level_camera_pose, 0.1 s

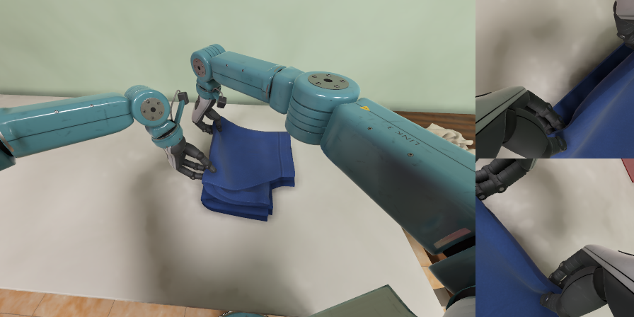R -69 400 491, 45 87 19, -89 45 4, 2, tips 18 40 123, 22 57 125, 3 56 125. L -74 397 314, 81 59 -7, 59 -81 -2, 2, tips 12 -38 124, 24 -53 125, 5 -57 126. Base. Head -16 48. Camera 1293, 0 74 67, 100 0 0
R483600373545587519411545504002t500500500i500500500m500500500 L482599329581559493559419498002t500500500i500500500m500500500 B500500500 E500500

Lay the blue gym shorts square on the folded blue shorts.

R482604373545587520411545504000t501529486i497479490m501490494 L481602328580560494560420498000t507468485i495517491m500512494
